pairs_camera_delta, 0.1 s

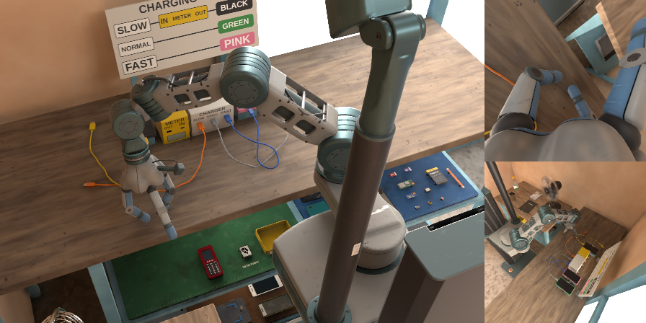R -215 123 1370, 14 82 56, -87 37 -34, 22, tips 0 -20 158, 124 0 138, 0 21 158, -125 0 137. Base. Camera 1123, 0 -68 -74

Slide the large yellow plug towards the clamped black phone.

position x=+9 y=+20 z=-17 rotation rx=-0.4 ry=+0.0 rz=-0.2 grip=-1 thumb thumb_x=+0 thumb_y=+0 thumb_z=+0 index index_x=-1 index_y=+0 index_z=+0 middle middle_x=+0 middle_y=+0 middle_z=+0 ring ring_x=+2 ring_y=+0 ring_z=+2
